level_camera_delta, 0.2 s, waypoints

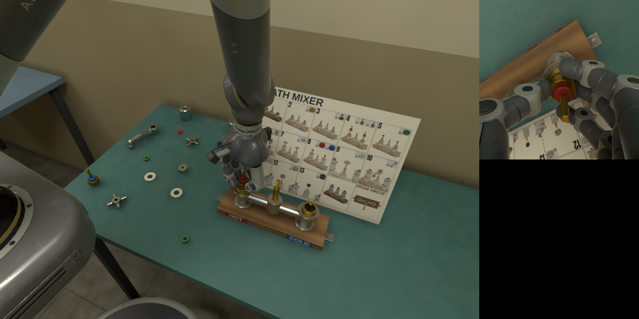R 21 541 471, -1 100 1, -53 -2 85, 24, tips 0 -20 174, 30 8 173, 0 28 179, -30 8 173. Camera 661, 1 70 71, 100 -1 0

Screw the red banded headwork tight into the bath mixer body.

R497499502500554500485t500524489i500500500m500477493r500500500
